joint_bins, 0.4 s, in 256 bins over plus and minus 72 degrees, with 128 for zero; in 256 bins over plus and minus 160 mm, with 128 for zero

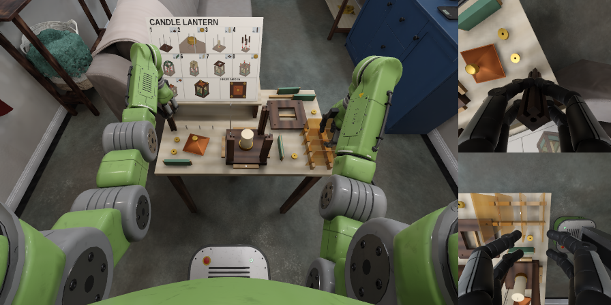R joints 20 -10 88 35 118 150 -83, 495 -347 985, 0 0 -100, -100 -1 0, 40, tips 19 -28 147, 18 28 147, -18 28 147, -18 -28 147. L joints 5 39 32 26 139 120 14, 665 252 912, 0 0 -100, 50 87 0, 0, tips 19 7 146, 18 -7 146, -18 -8 146, -18 7 145. Torso joints 727. Base. Camera 102 -1 1556, 50 0 -87, 0 -100 0

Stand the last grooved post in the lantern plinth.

128 128 128 128 128 128 128 81 128 128 128 128 128 128 128 128 128 128 128 128 128 128 136 126 122 137 122 0 128 128 128 128 128 128 128 128 128 128 128 128 128 128 128 128
